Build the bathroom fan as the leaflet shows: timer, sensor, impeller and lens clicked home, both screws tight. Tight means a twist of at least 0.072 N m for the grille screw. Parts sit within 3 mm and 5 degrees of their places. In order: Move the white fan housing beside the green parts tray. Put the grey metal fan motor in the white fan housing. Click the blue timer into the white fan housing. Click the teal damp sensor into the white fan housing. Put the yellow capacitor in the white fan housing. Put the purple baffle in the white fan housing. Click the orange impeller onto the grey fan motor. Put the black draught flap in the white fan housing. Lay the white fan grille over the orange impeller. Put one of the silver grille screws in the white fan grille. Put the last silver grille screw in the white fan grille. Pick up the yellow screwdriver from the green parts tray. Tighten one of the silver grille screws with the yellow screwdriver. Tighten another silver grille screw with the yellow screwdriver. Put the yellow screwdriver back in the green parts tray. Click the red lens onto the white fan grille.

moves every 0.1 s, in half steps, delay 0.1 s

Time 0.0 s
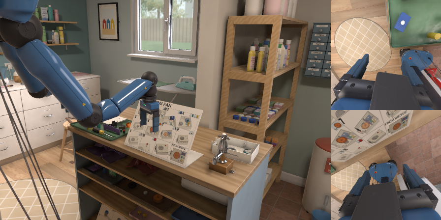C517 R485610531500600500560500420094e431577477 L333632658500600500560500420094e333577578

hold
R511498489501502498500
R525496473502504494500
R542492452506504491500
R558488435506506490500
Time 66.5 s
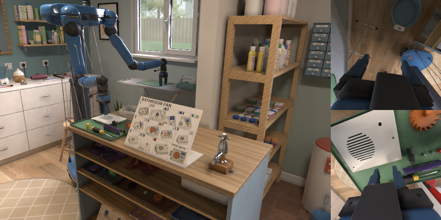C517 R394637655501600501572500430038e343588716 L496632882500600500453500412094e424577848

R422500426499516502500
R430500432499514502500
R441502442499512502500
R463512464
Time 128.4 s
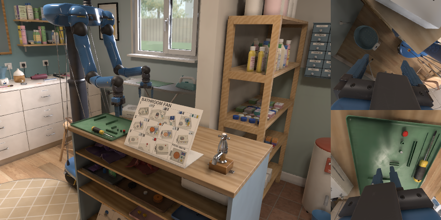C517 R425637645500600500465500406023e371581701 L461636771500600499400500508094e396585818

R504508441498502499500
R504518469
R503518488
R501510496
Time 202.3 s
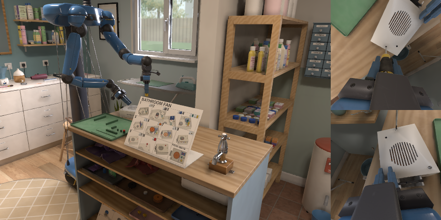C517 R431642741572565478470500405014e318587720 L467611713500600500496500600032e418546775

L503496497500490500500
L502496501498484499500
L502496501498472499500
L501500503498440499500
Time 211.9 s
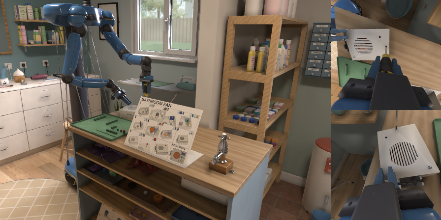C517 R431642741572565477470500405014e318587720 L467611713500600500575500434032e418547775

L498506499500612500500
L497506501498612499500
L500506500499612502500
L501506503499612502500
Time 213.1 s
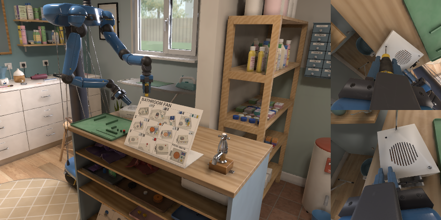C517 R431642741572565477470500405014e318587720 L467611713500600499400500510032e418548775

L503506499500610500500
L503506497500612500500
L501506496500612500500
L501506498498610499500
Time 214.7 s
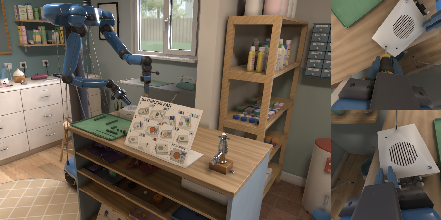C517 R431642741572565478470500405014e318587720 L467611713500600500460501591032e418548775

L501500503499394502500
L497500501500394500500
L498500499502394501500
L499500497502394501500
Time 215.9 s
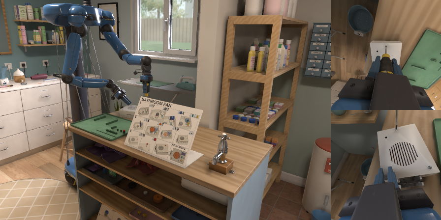C517 R431642741572565478470500405014e318587720 L467611713500600500472500404032e418548775

L499500497500394500500
L499500497500394500500
L501500498500394500500
L501500498500394500500
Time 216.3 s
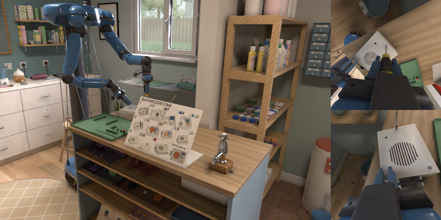C517 R431642741572565478470500405014e318587720 L467611712500600500550500413032e418547775

L502500501497394501500
L500500500498394499500
L501500496500394500500
L501500496500394500500
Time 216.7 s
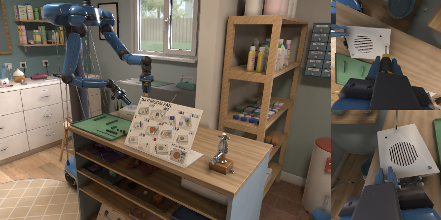C517 R431642741572565478470500405014e318587720 L467611713500600500597500477032e418547775

L503500497499400502500
L500504500498438499500
L500508500498486499500
L498510499500544500500
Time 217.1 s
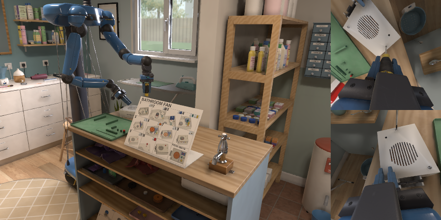C517 R431642741572565478470500405014e318587720 L467611712501600500594499533032e418547775

L501508498499588502500
L501508498499608502500
L501506498499612502500
L499506502497612501500
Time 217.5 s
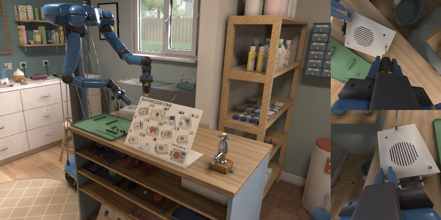C517 R431642741572565478470500405014e318587720 L467611712500600501595500470032e418546775

L499506502497612501500
L498506499500612500500
L498506499500612500500
L500506500499612502500
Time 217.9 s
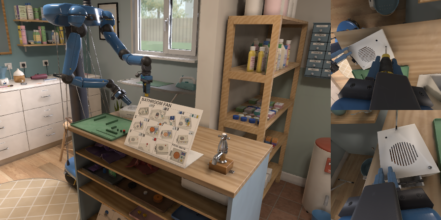C517 R431642741572565478470500405014e318587720 L467611713501600500542500409032e417548775

L499506502499612502500
L502506501499612502500
L502506501499612502500
L500506500500612500500
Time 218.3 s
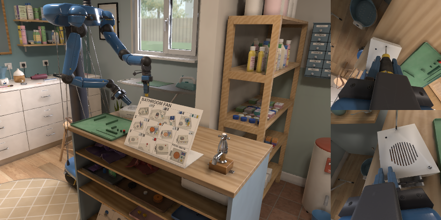C517 R431642741572565478470500405014e318587720 L467611713500600500460500408032e418547775

L500506500500612500500
L500506500500612500500
L500506500500612500500
L500506500500612500500
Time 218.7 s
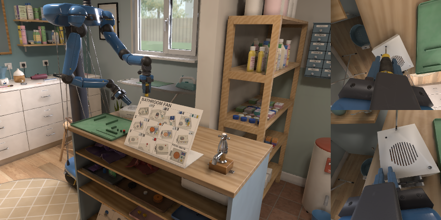C517 R431642741572565478470500405014e318587720 L467611713500600500405500468032e418548775

L504506501499612502500
L504506501499612502500
L501506498500610500500
L499506497501610498500
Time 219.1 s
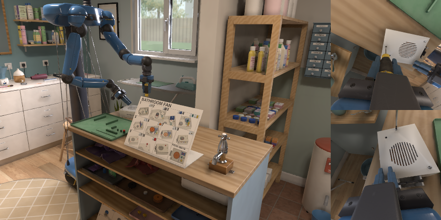C517 R431642741572565478470500405014e318587720 L467611713500600500413500549032e418547775

L501506498500612500500
L501506498500612500500
L500506500498604499500
L500506500498566499500
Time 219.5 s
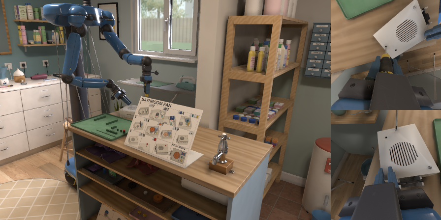C517 R431642741572565478470500405014e318587720 L467611713500600500477500597032e418547775

hold
L503506499499506502500
hold
hold
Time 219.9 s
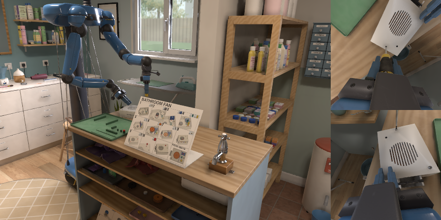C517 R431642741572565478470500405014e318587720 L467611713500600500496500600032e418546775

L501500498500496500500
L501496498500490500500
L501496498500484500500
L499498502498472499500
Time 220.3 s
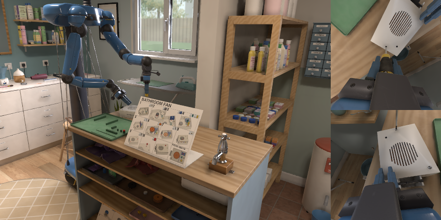C517 R431642741572565478470500405014e318587720 L467611712500600500491500600032e418546775

L499498502498440499500
L499500502500410500500
L503500499502398501500
L501500498502394501500
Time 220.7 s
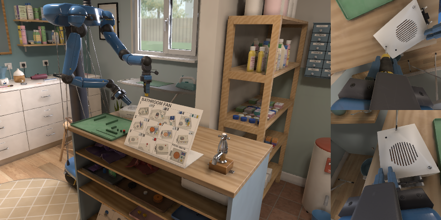C517 R431642741572565478470500405014e318587720 L467611713500600500442500582032e418547775

L499500502500394500500
L499500502500394500500
L499500502500394500500
L500500500500394500500
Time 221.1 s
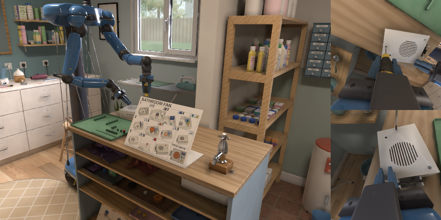C517 R431642741572565478470500405014e318587720 L467611713500600500401500514032e418548775

L502500501499394502500
L500500500499392502500
L498500499500392500500
L498500499500394500500
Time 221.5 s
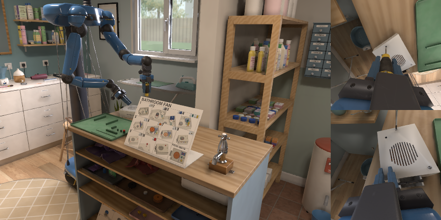C517 R431642741572565478470500405014e318587720 L467611713500600500422500437032e418548776

L498500499500394500500
L498500499500394500500
L500500500499394502500
L500500500499394502500
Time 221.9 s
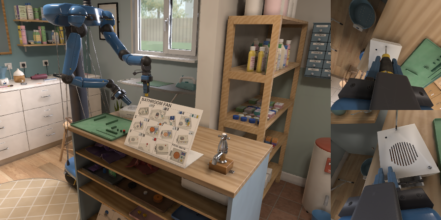C517 R431642741572565478470500405014e318587720 L467611713501600500491500400032e417549776

L500500500499394502500
L500500496502394501500
L500500496502394501500
L503500499499394502500
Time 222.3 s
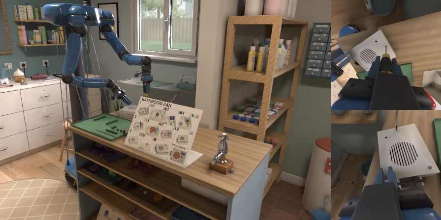C517 R431642741572565478470500405014e318587720 L467611712500600501566500425032e418547775

L502500501497394501500
L501500498500394500500
L501500498500394500500
L501500498500400500500
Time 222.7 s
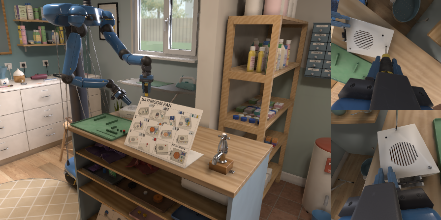C517 R431642741572565478470500405014e318587720 L467611712500600500600500497032e418547775

L501504498500438500500
L501508498500486500500
L500508500497544501500
L499508502497588501500
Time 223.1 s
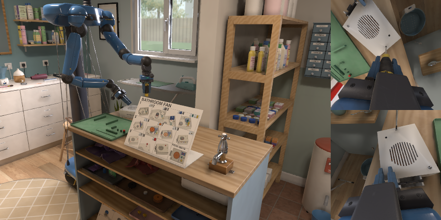C517 R431642741572565478470500405014e318587720 L467611712500600501596500528032e418547775

L501508498499608502500
L498506499500612500500
L496506499500610500500
L500506500499610502500
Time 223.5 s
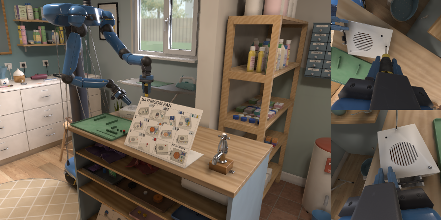C517 R431642741572565478470500405014e318587720 L467611712501600500587499451032e417547775

L499506502499612502500
L499506502499612502500
L499506502499612502500
L499506502499612502500
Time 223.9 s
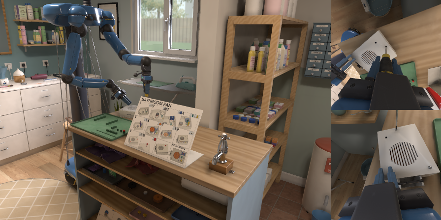C517 R431642741572565478470500405014e318587720 L467611713501600500522500402032e418548775

L501506503499610502500
L501506503499610502500
L499506502500612500500
L500506500500612500500
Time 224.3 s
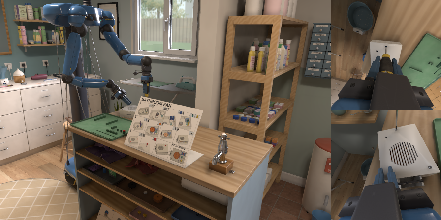C517 R431642741572565478470500405014e318587720 L467612713500600499442500418032e417549776

L501506498502612501500
L501506498502612501500
L500506500500612500500
L502506501499612502500
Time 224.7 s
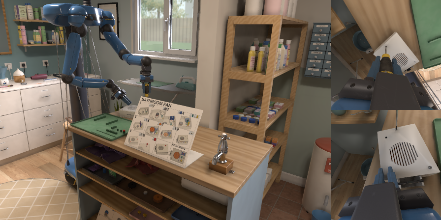C517 R431642741572565478470500405014e318587720 L467612713500600500401500489032e418548775

L502506501499610502500
L500506500500610500500
L501506498500612500500
L501506498500612500500
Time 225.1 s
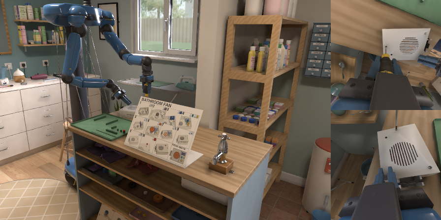C517 R431642741572565478470500405014e318587720 L467612713500600500425500566032e418547775

L501506498500612500500
L501506498500604500500
L503506499499564502500
L503506499499522502500
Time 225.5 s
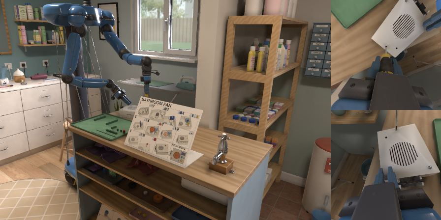C517 R431642741572565478470500405014e318587720 L467612712500600500492500600032e418546775

hold
L499506502498502499500
hold
hold
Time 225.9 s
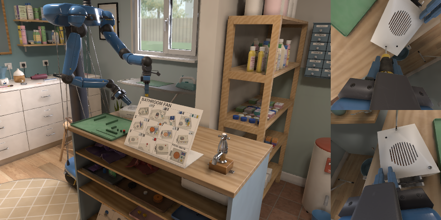C517 R431642741572565478470500405014e318587720 L467612713500600500496500600032e418547775

L500500500500496500500
L500496500500490500500
L501496498500484500500
L500498500500472500500
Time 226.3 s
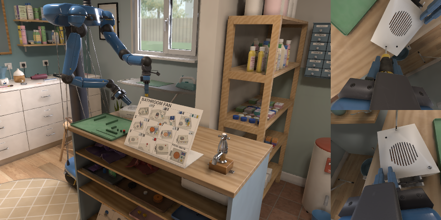C517 R431642741572565478470500405014e318587720 L467611713500600500491500600032e418548775

L500500500500440500500
L500500500500410500500
L500498500500398500500
L501500503499394502500
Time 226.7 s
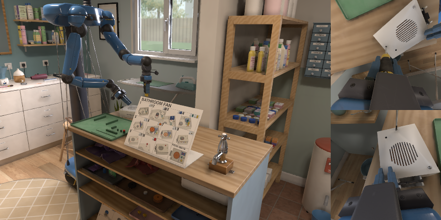C517 R431642741572565478470500405014e318587720 L467611713500600500442501582032e418548775

L501500503499394502500
L500500500502394501500
L501500498502392501500
L500500500500394500500
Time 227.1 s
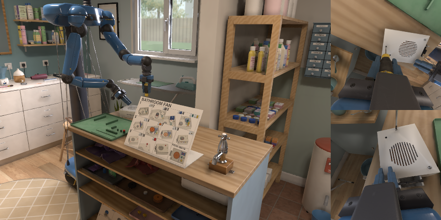C517 R431642741572565478470500405014e318587720 L467611713500600500401500514032e418547775

L500500500500394500500
L498500499500394500500
L498498499500394500500
L498500499500394500500
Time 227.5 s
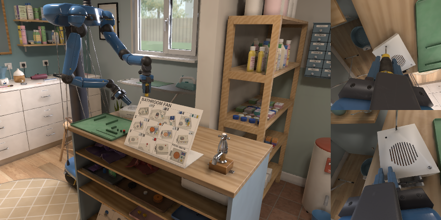C517 R431642741572565478470500405014e318587720 L467611713500600500422500438032e418548775

L498500499500394500500
L502500501499394502500
L502500501499394502500
L498500499500392500500
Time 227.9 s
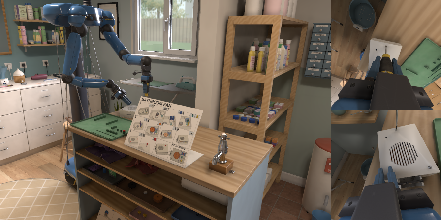C517 R431642741572565478470500405014e318587720 L467611713500600500491500400032e418548776

L499500497500394500500
L499500497500394500500
L503500499499394502500
L501500498500394500500
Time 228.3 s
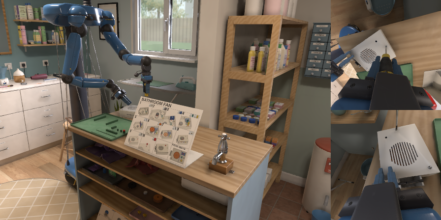C517 R431642741572565478470500405014e318587720 L467611712500600500566500425032e418548775

L501500498500392500500
L501500498500392500500
L504500500499394502500
L502500501497402501500
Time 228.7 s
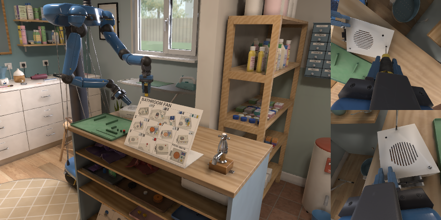C517 R431642741572565478470500405014e318587720 L467611712500600500600500497032e418547775

L500504500498440499500
L501510498500486500500
L499508497500542500500
L499508497500588500500
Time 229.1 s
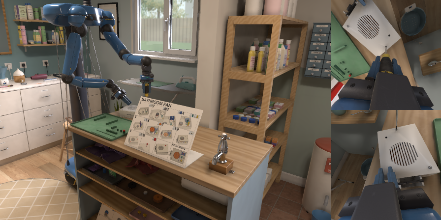C517 R431642741572565478470500405014e318587721 L467611712500600500596500528032e418547775

L498508499500608500500
L500506500499612502500
L500506500499612502500
L500506500499612502500
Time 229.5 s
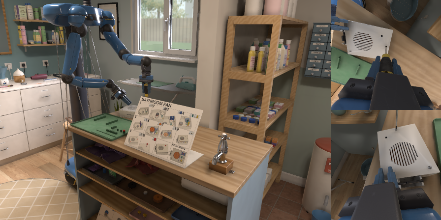C517 R431642741572565478470500405014e318587720 L467612712500600500587500451032e418547775

L500506500499612502500
L500506500499612502500
L497506501500610500500
L497506501500610500500
